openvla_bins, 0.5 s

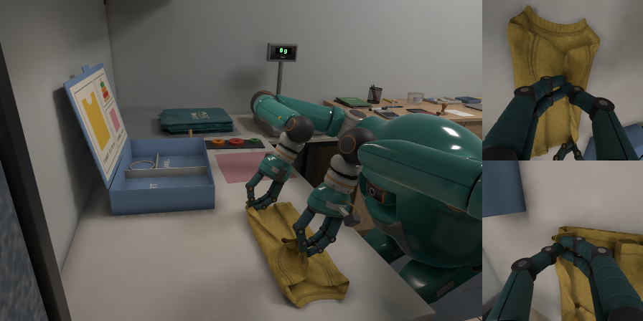R 36 117 844, -49 84 23, 83 37 42, 0, tips 0 -7 146, 12 4 146, -12 5 147. L 139 182 652, -34 89 31, -91 -22 -36, 0, tips 0 7 146, 12 -4 147, -12 -3 147. Base. Camera 1243, 4 -91 -40

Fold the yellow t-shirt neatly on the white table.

131 131 131 126 124 138 0 128 128 128 128 128 128 128 128 128 144 141 138 127 127 130 0 128 128 128 128 128 128 128 128 128 128 128 128
